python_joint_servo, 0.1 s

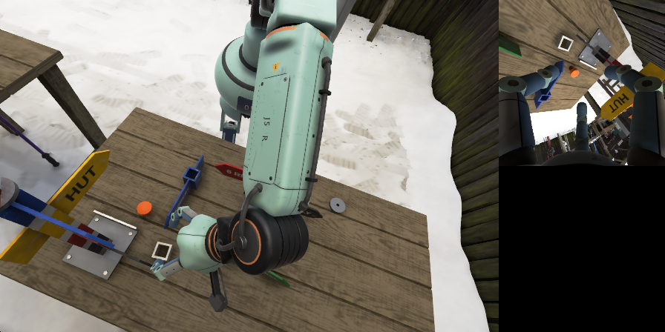R joints 4 46 69 -37 66 115, 587 -180 244, -9 -56 -83, -15 -81 56, 72, tips 0 -44 146, 38 22 147, -38 22 146. Torso joints 276. Base. Camera 674 -98 727, -51 10 -86, -1 99 13
arm.servo_j([0.064, 0.809, 1.207, -0.652, 1.148, 2.010])
arm.gripper.move(0.072)
arm.move_thumb(0.000, -0.044, 0.146)
arm.move_index(0.038, 0.022, 0.147)
arm.move_middle(-0.038, 0.022, 0.146)
torso.move(0.276)
base.move(0.000, 0.000, 0.000)

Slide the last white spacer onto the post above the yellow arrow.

arm.servo_j([0.064, 0.811, 1.205, -0.652, 1.148, 2.009])
arm.move_index(0.038, 0.022, 0.146)
